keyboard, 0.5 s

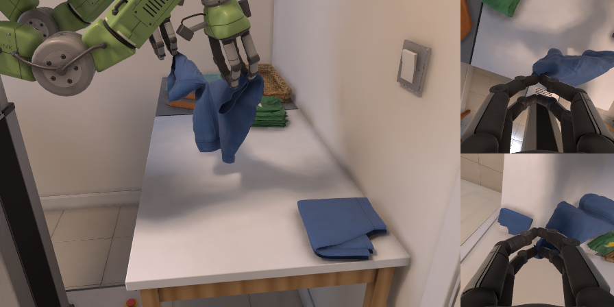R 17 212 752, 26 96 13, -46 0 89, 0, tips 19 -4 147, 18 5 147, -18 9 145, -18 -7 145. L -178 236 1078, 20 98 8, 41 -1 -91, 0, tips 19 8 144, 18 -6 142, -18 -5 142, -18 5 142. Base. Camera 1336, -1 45 89, 100 1 0

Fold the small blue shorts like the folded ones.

R> a45 f19 s3 k1 e3 j3 L> d10 f31 w9 k1 e1 j1
